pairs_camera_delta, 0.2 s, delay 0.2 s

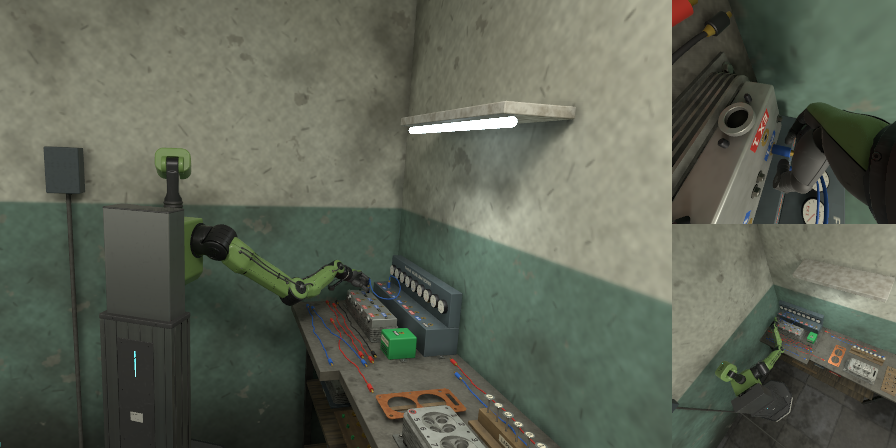R 158 301 2008, 83 56 0, 12 -17 98, 14, tips 15 26 107, 17 67 108, 7 44 67, -10 42 59. Base. Camera 1513, 5 -99 -16

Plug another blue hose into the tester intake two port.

position x=-3 y=-1 z=+0 rotation rx=+0.0 ry=+0.1 rz=+0.0 thumb thumb_x=+3 thumb_y=+0 thumb_z=+0 index index_x=+0 index_y=+1 index_z=+0 middle middle_x=+0 middle_y=+0 middle_z=+7 ring ring_x=+0 ring_y=-1 ring_z=+6 | base forward=+0 left=+0 turn_left=+0.0
